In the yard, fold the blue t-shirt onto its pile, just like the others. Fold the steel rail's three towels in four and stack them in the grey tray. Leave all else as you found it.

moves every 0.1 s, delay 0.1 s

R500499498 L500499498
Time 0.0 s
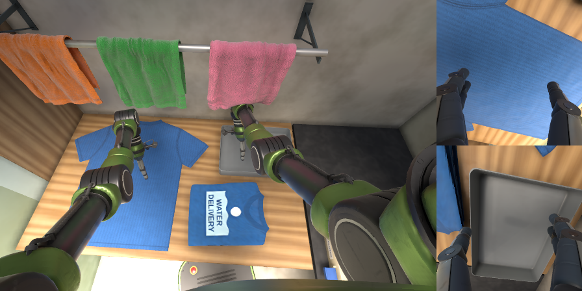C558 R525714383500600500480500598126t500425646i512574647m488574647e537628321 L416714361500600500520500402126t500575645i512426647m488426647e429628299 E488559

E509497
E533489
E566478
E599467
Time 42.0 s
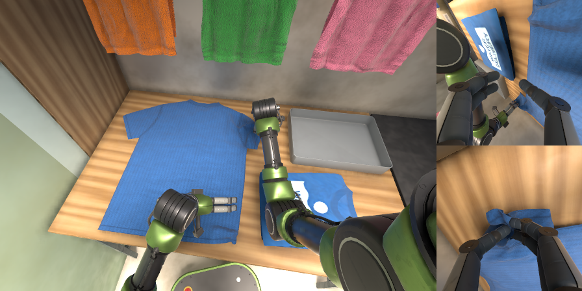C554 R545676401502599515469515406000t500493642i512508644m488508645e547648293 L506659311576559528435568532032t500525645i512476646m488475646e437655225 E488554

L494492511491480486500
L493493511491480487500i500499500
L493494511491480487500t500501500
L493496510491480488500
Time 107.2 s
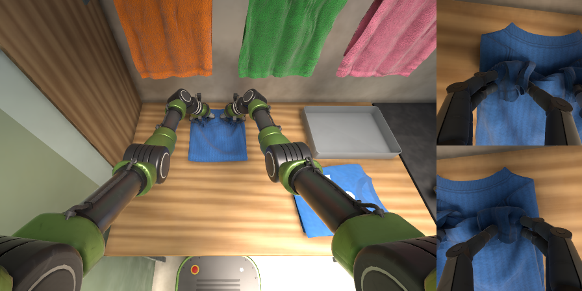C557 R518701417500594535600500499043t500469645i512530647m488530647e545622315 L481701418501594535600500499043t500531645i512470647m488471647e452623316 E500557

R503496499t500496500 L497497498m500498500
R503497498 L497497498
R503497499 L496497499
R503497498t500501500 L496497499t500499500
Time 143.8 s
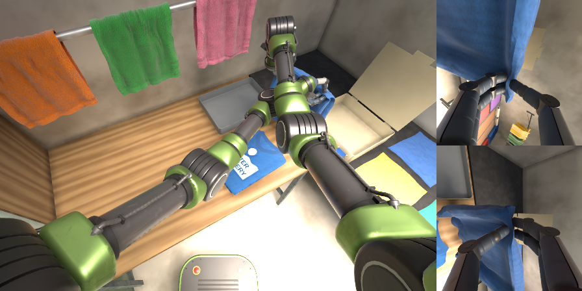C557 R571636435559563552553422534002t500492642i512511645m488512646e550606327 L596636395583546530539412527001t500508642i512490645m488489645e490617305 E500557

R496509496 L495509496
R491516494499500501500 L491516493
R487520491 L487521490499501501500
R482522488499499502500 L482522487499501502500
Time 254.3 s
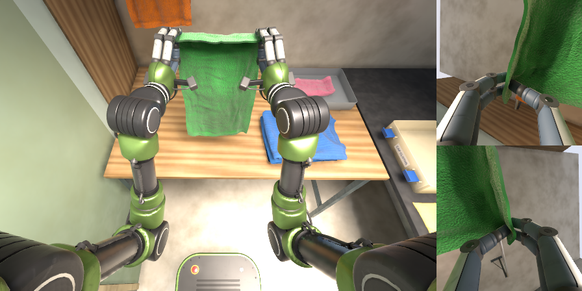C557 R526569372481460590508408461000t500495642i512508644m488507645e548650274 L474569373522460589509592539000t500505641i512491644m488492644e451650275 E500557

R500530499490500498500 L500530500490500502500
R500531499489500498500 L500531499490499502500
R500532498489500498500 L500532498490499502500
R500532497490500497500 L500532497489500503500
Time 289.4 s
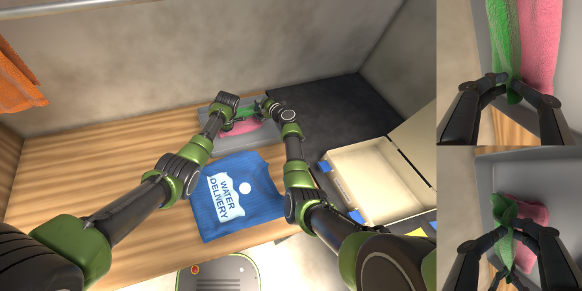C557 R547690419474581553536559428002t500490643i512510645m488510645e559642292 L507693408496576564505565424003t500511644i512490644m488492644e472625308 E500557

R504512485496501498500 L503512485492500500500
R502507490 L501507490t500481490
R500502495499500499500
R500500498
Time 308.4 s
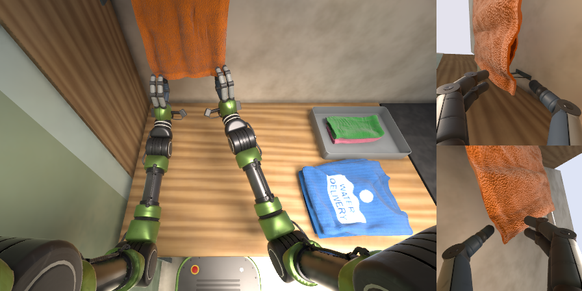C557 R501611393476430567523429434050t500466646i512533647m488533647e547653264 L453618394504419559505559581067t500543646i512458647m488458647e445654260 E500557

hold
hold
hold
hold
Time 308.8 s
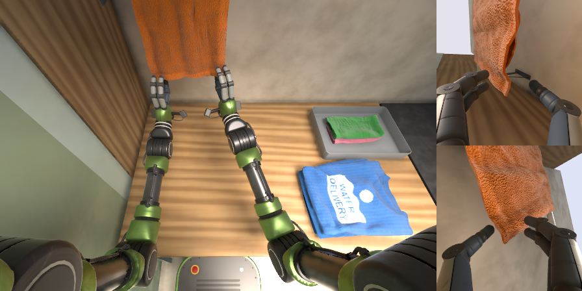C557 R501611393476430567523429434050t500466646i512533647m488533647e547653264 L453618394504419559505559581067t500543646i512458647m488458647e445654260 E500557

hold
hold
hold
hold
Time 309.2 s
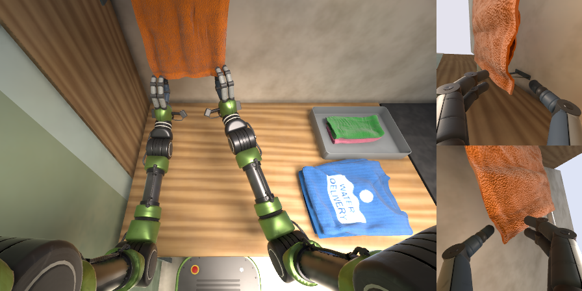C557 R501611393476430567523429434050t500466646i512533647m488533647e547653264 L453618394504419559505559581067t500543646i512458647m488458647e445654260 E500557

hold
hold
hold
L500494499
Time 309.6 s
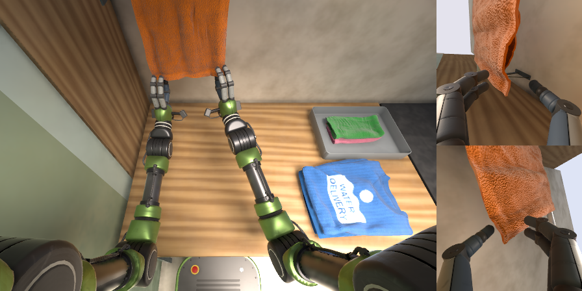C557 R501611393476430567523429434050t500466646i512533647m488533647e547653264 L453618394504419559505559581067t500543646i512458647m488458647e445654260 E500557

L500489499
L500485499
L500485499
L501488499t500496500i500503500m500503500
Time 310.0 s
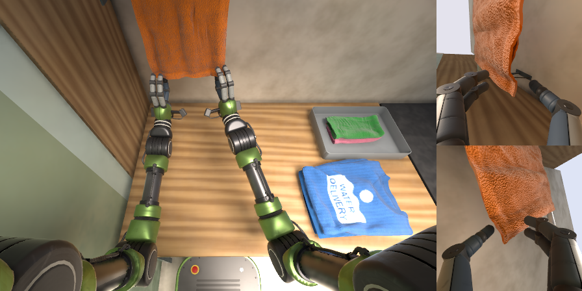C557 R501611393476430567523429434050t500466646i512533647m488533647e547653264 L453616394504419559505559581067t500543646i512458647m488458647e445654260 E500557

L501491499t500497500
L501494499t500496500i500504500m500504500
L500496499499500500500t500489498i500509499m500509499
L500497499498500500500t500495500i500505500m500505500
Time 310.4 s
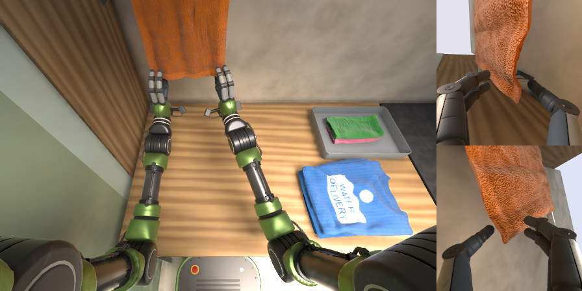C557 R501611393476430567523429434050t500466646i512533647m488533647e547653264 L453613394504419559505559581062t500540646i512461647m488461647e445654261 E500557

Rt500501500m500499500 Lt500494499i500505499m500505499
Rt500504499i500497499m500497499 L500498499498500500500t500499500i500503500m500503500
R500499499t500504500i500497500m500496500 L501498499498500500500t500495500i500503500m500503500
Rt500504499i500497499m500497499 L501498499498500500500t500488498i500509499m500509499
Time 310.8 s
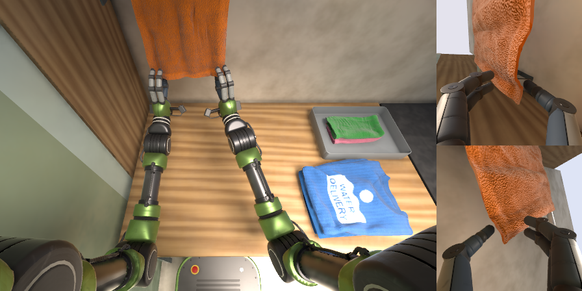C557 R501611393476430567523429434048t500467645i512532646m488532647e547653264 L453612394504420561505561579048t500532645i512467646m488467646e445654260 E500557

R500498500t500510498i500492499m500492499 L501498499498500500500t500496501i500504501m500504501
Rt500504500i500496500m500496500 L500499499498500500500t500498501i500504501m500504501
Rt500503501i500496501m500496501 L500499499498500500500t500498500i500502500m500502500
Rt500501501i500497501m500497501 L500499499498500500500t500489497i500509498m500509498
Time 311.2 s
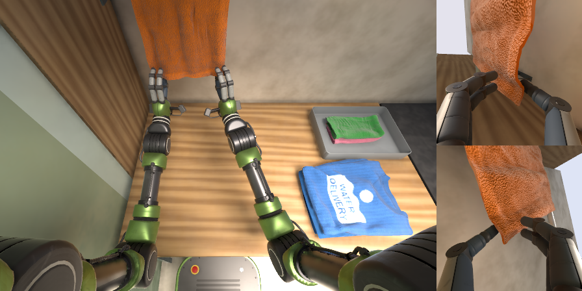C557 R501611393476430567523429434034t500475644i512526646m488526646e547653264 L453612394504422562505563578036t500526645i512473647m488473647e445654260 E500557

R501498499i500499500m500499500 Lt500495500i500505500m500505500
Rt500510497i500493498m500492498 L501498499498500500500i500504501m500504501
R501498500t500504500i500495500m500495500 Lt500501501i500500501m500500501
Rt500503501 L501498499498500500500t500492497i500507498m500507498
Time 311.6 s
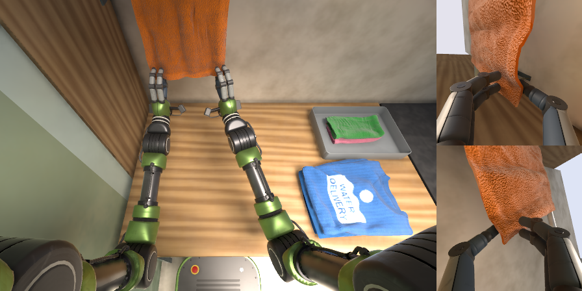C557 R501611393476430567523429434028t500477645i512523646m488523646e547653264 L453612394504423564505564577024t500520645i512479646m488478646e445654259 E500557

R500498500t500501502i500497501m500497501 L500499499498500500500t500496501i500505500m500505500
Rt500503500i500496500m500496500 L500499499498500500500t500498501
Rt500502500i500499500m500499500 L500499499498500500500t500503502i500499501m500499501
Rt500510496i500493497m500492497 Lt500492497i500507498m500507498
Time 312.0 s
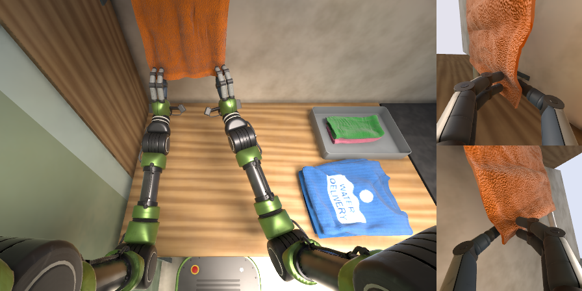C557 R501610394476430567523429434019t500481646i512518646m488517647e547653264 L453612394504425566505566575016t500516645i512483646m488483646e445654259 E500557

Rt500516493i500488495m500487495 Lt500485494i500512496m500512496
Lt500487494i500510496m500510496
Rt500510496i500491498m500491497 Lt500491496i500508497m500508497
R500499499t500511495i500491497m500490496 Lt500488494i500511496m500511496
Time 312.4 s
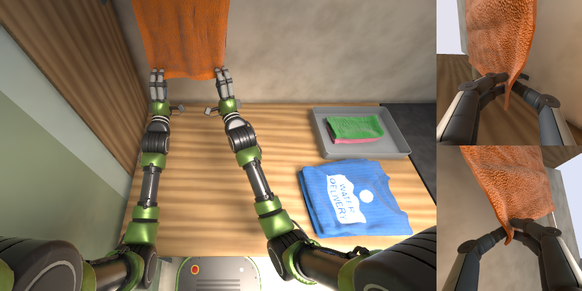C557 R501610394476430567523429434000t500493641i512509643m488508643e547653264 L453612394504426567505567574000t500507641i512491644m488491644e445654259 E500557

Rt500512495i500490497m500489496 Lt500487494i500512496m500512496
R500498500t500513494i500490496
Ri500489496m500489496 Lt500486493i500511495m500511495
Li500512495m500512495
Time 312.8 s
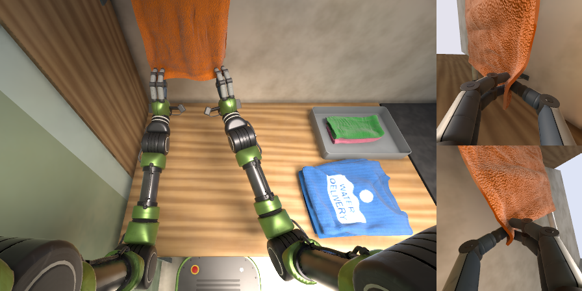C557 R501610394476430567523429434000t500494641i512508644m488508644e547653265 L453612394504426567505567574000t500506642i512493644m488492644e445654259 E500557

Rt500513493m500488495
hold
Ri500489495 Lt500485493
hold
hold
Lt500485492i500513494m500513494
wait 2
R502495496 L501494495499500501500
R503490492499500500500 L501488492497501501500
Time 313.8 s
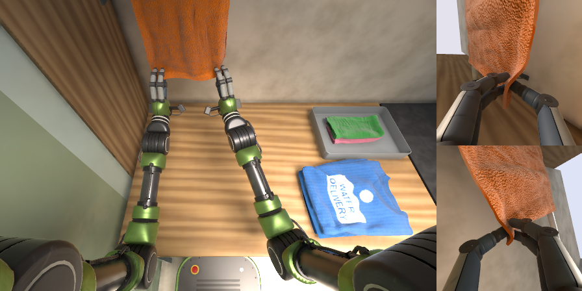C557 R501610394476430567523429434000t500494641i512508644m488507644e547653265 L453612394504426567505567574000t500506642i512492645m488492645e445654259 E500557

R506482487498500499500 L503479488495501501500
R508476484497500499500 L506472484493501500500
R511471482497501499500 L508467482493502500500
R513469482496501499500 L510466482492502500500
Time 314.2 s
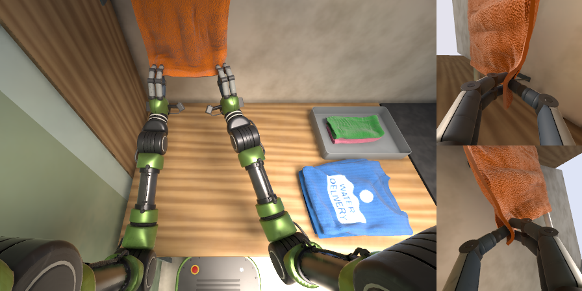C557 R503605391476432569522427436000t500494641i512507644m488507644e548653263 L454605391505430571505571570000t500506642i512493645m488492645e444655256 E500557

R515469483495502499500 L511467483492503501500
R516468484494502498500 L513467484493503501500
R518469485494503498500m500488495 L514468484493503501500
R519469485494503498500 L516468484494503501500
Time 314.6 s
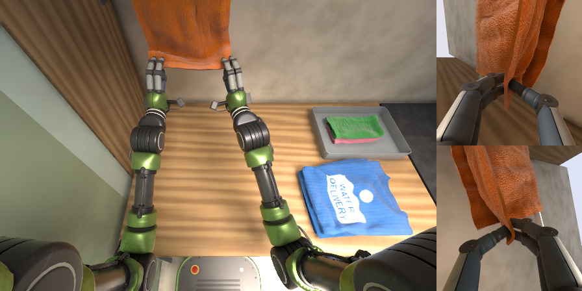C557 R507595386476436573520423440000t500494641i512507644m488507644e549654260 L457595386508436577506577564000t500506642i512493645m488492645e444655255 E500557

R520470485494503498500t500514493 L517469485493504501500
R520469485494503498500 L517470486493504501500
R520469486494503498500 L518470486493504501500
R520469486493503498500 L518469486493504501500
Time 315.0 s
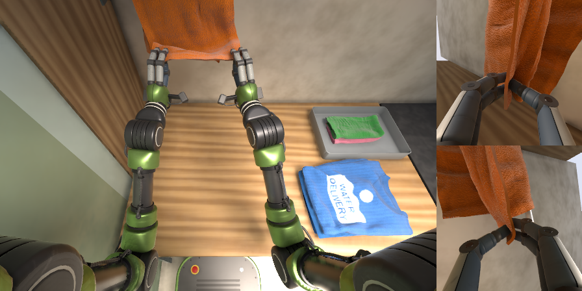C557 R514586381477442578516418445000t500494641i512507644m488507644e549654260 L462586382512443581508582557000t500506642i512493645m488492645e445654257 E500557

R520469486492503498500 L518469486493504501500
R520469485492503498500 L518469486492504501500
R520469485492503498500 L519469486492504502500
R520470486492503498500 L518470486491504502500
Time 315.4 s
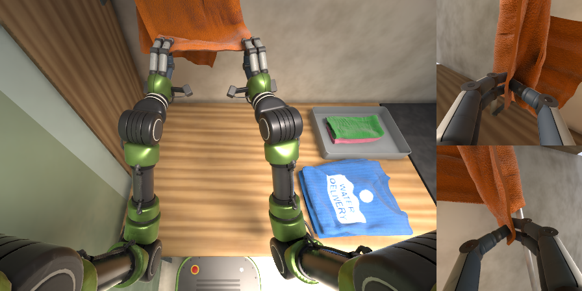C557 R520576377479450584513413451000t500494642i512507644m488507644e549653265 L468576378516450585509586549000t500506642i512493645m488492645e447653264 E500557

R518474488493503498500 L516474487492504502500
R514480490494503499500 L513479490494504501500
R509487493496502499500 L508487493
hold
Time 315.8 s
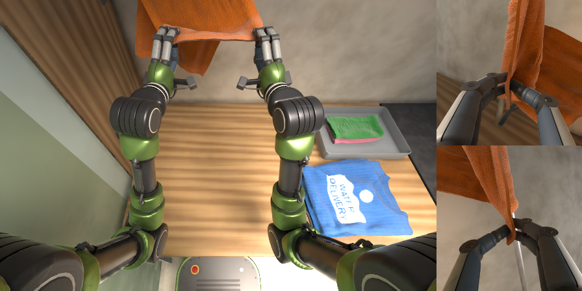C557 R525569374480457588509410458000t500494642i512507644m488507644e548651273 L473569374520457588509590542000t500506642i512493645m488493645e450651274 E500557

L501497497
hold
hold
hold
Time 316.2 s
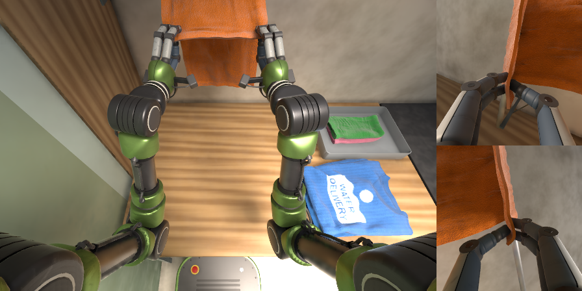C557 R526567373481458589509409459000t500494642i512507644m488507644e547650275 L474568374521458588510591541000t500506642i512493645m488493645e451650276 E500557

B498500500
L500500499499500500500 B492500500
B481500500
B468500500
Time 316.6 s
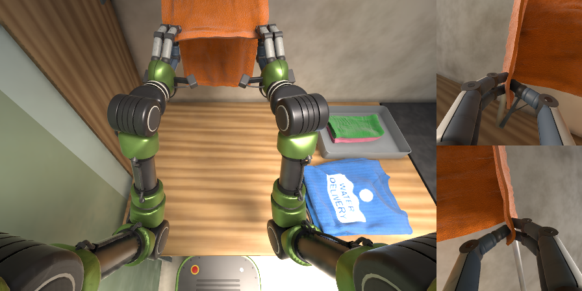C557 R526568373481458589509409459000t500494642i512507644m488507644e547650275 L474568373521459589510591540000t500506642i512493645m488493645e451650275 E500557

L500496492 B457500500
B449500500
B442500500
B437500500
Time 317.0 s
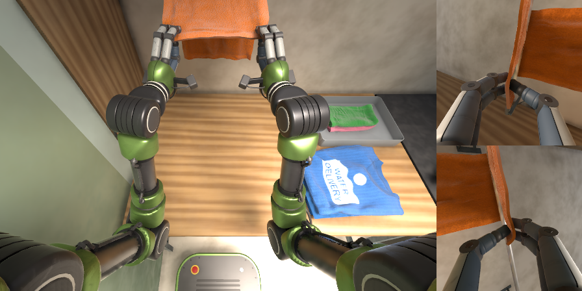C557 R526567372481458589509409459000t500494642i512507644m488507644e547650278 L474567373521458588510591540000t500506642i512493645m488493644e451650279 E500557

B434500500
B433500500
B434500501
B438500501
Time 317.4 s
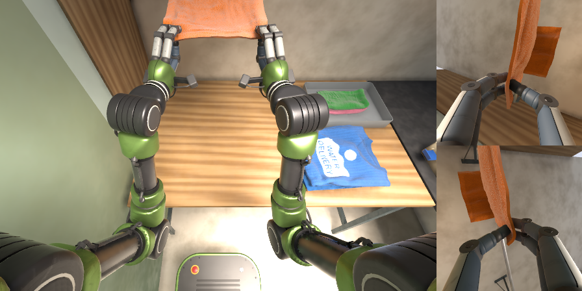C557 R526567373481458589509409459000t500494642i512507644m488507644e547650279 L474568374521459589510591540000t500506642i512493645m488493644e451650280 E500557

B444500500
B451500500
B460500500
B471500500
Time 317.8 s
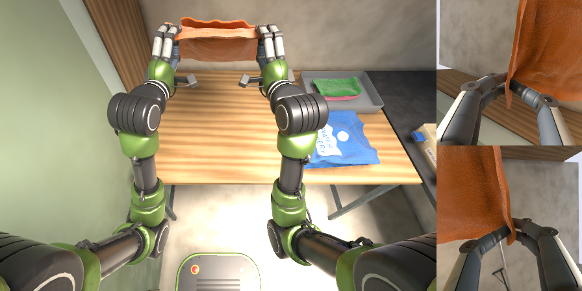C557 R526567374481458589509409459000t500494642i512507644m488507644e547650279 L474567374521459589510591540000t500506642i512493645m488493645e451650280 E500557

B482500500
B493498500
B500490500
B502476500
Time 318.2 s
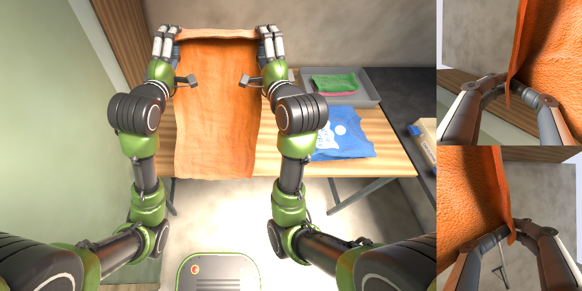C557 R526567374481458589509409459000t500494642i512507644m488507644e548650277 L474567374521458588510591540000t500506642i512493645m488493645e451650278 E500557

B502461500
B501451500
B501446499
B501448499
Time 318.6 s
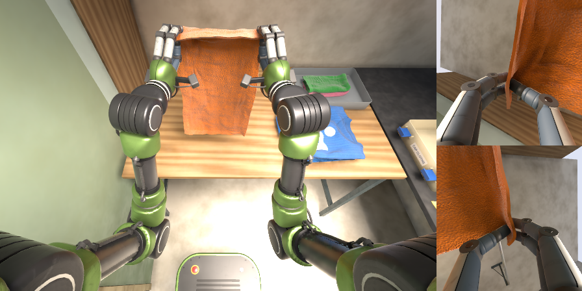C557 R527568373481458589509409459000t500494642i512507644m488507644e546650275 L475568374521459589510591540000t500506642i512493645m488493645e449650276 E500557

B502457500
B501470500
B501486500
hold
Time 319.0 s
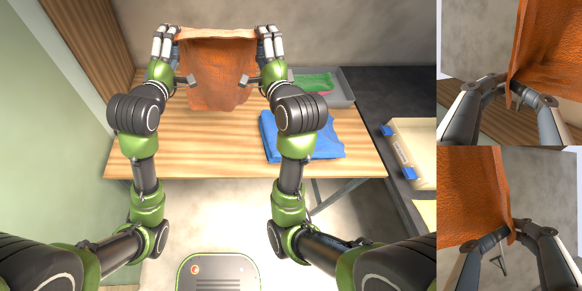C557 R525568374481458589509409459000t500494642i512507644m488507644e544650275 L473568374521459589509591540000t500506642i512493645m488493645e447650276 E500557

R494498497
hold
hold
hold
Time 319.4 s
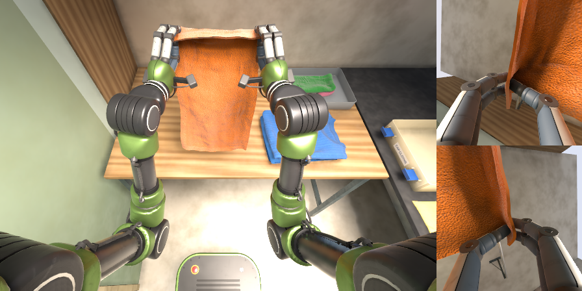C557 R526567373481458589508409459000t500494642i512507644m488507644e549650275 L474568374521459589510591540000t500506642i512493645m488493645e452650276 E500557

hold
hold
hold
hold
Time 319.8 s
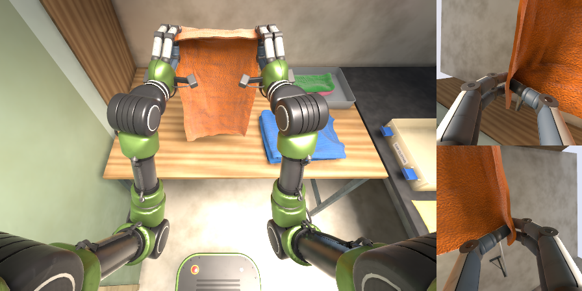C557 R526568373481458589509409459000t500494642i512507644m488507644e547650275 L474568374521459589510591540000t500506642i512493645m488493645e450650276 E500557

hold
hold
hold
hold
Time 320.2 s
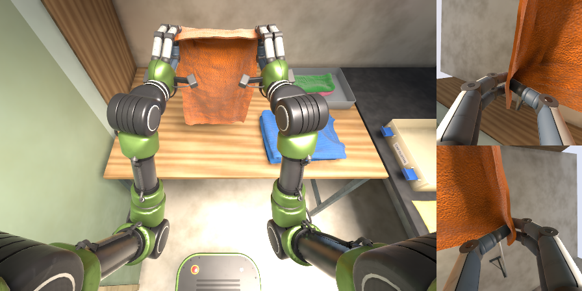C557 R526567373481458589509409459000t500494642i512507644m488507644e547650275 L474568374521459589510591540000t500506642i512493645m488493645e451650276 E500557

hold
hold
hold
hold
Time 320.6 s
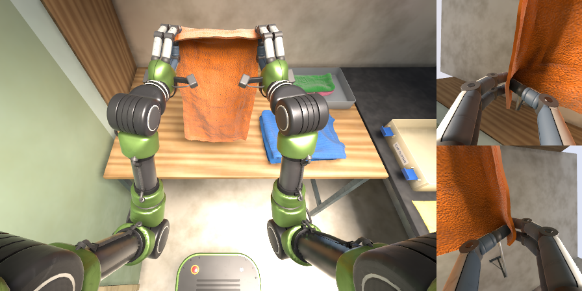C557 R526567373481458589509409459000t500494642i512507644m488507644e547650275 L474568374521459589510591540000t500506642i512493645m488493645e451650276 E500557

hold
hold
hold
hold
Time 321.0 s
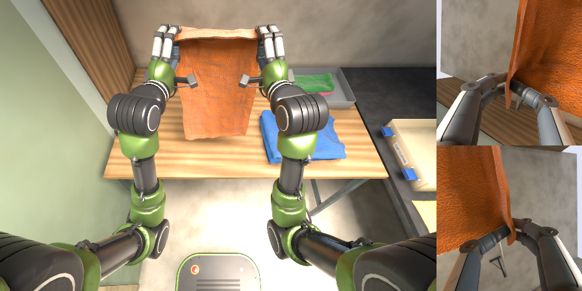C557 R526567373481458589509409459000t500494642i512507644m488507644e547650275 L474568374521459589510591540000t500506642i512493645m488493645e451650276 E500557

hold
hold
hold
hold
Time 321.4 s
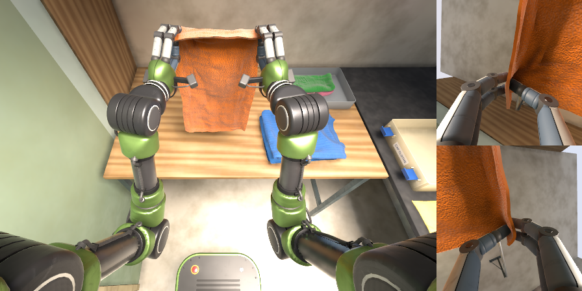C557 R526567373481458589509409459000t500494642i512507644m488507644e547650275 L474568374521459589510591540000t500506642i512493645m488493645e451650276 E500557

hold
hold
hold
hold
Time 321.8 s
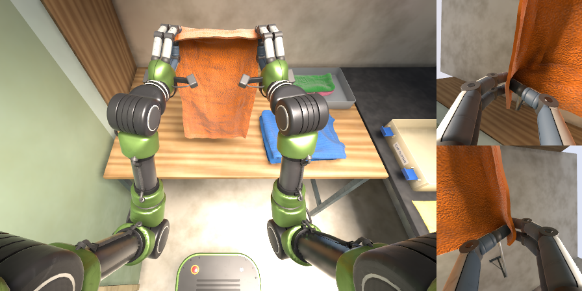C557 R526567373481458589509409459000t500494642i512507644m488507644e547650275 L474568374521459589510591540000t500506642i512493645m488493645e451650276 E500557

hold
hold
hold
hold
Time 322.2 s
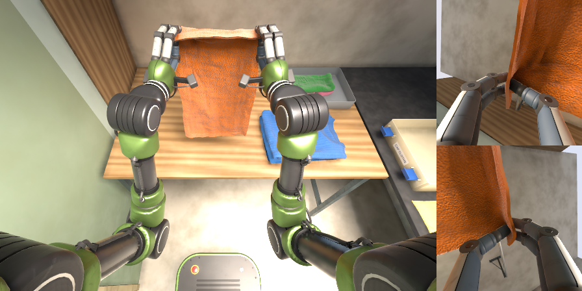C557 R526567373481458589509409459000t500494642i512507644m488507644e547650275 L474568374521459589510591540000t500506642i512493645m488493645e451650276 E500557

hold
hold
hold
hold
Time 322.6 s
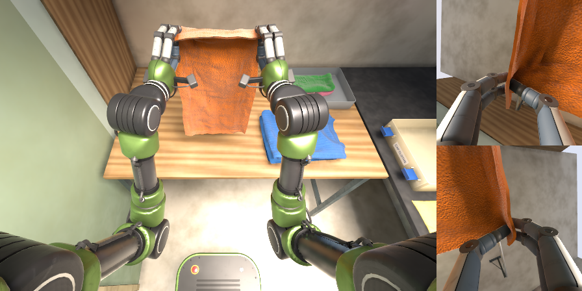C557 R526567373481458589509409459000t500494642i512507644m488507644e547650275 L474568374521459589510591540000t500506642i512493645m488493645e451650276 E500557

hold
hold
hold
hold
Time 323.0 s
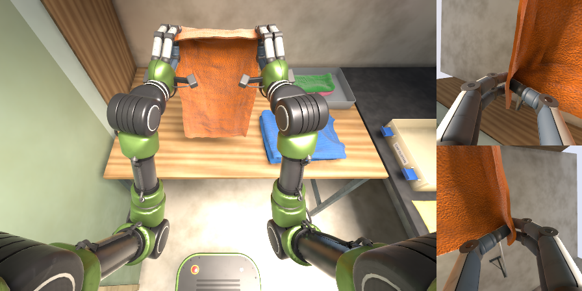C557 R526567373481458589509409459000t500494642i512507644m488507644e547650275 L474568374521459589510591540000t500506642i512493645m488493645e451650276 E500557

hold
hold
hold
hold
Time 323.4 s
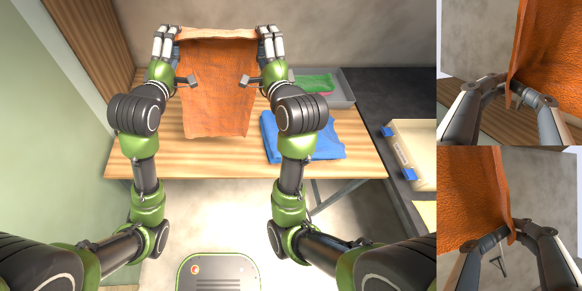C557 R526567373481458589509409459000t500494642i512507644m488507644e547650275 L474568374521459589510591540000t500506642i512493645m488493645e451650276 E500557

hold
hold
hold
hold
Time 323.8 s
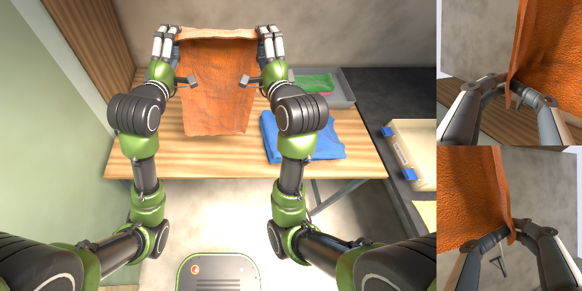C557 R526567373481458589509409459000t500494642i512507644m488507644e547650275 L474568374521459589510591540000t500506642i512493645m488493645e451650276 E500557

hold
hold
hold
R500504498498500500500 L500504498499500500500
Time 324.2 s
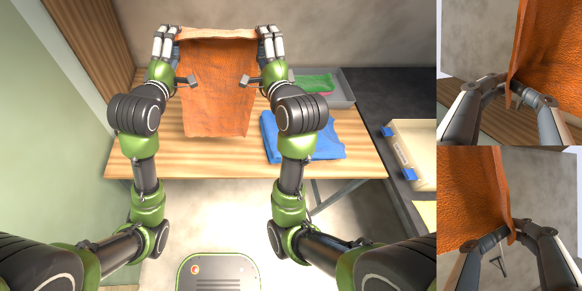C557 R526567373481458589509409459000t500494642i512507644m488507644e547650275 L474568374521459589510591540000t500506642i512493645m488493645e451650276 E500557

R500510498497500499500 L500510498497500501500
R500519498494500499500 L500519498494500502500
R500525497492500498500 L500525498492500502500
R500530497490500498500 L500530497490500502500
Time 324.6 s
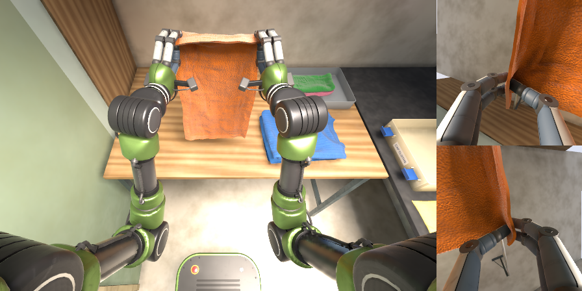C557 R526571373481462590508408463000t500494642i512507644m488507644e548650274 L474571374522462590509593537000t500506642i512493645m488493645e451650275 E500557

R500532497490500497500 L500531497490500502500
R500532497490500497500 L500532497490500502500
R500533496490500498500 L500532496490500503500
R500532495490500498500 L500532496490500503500
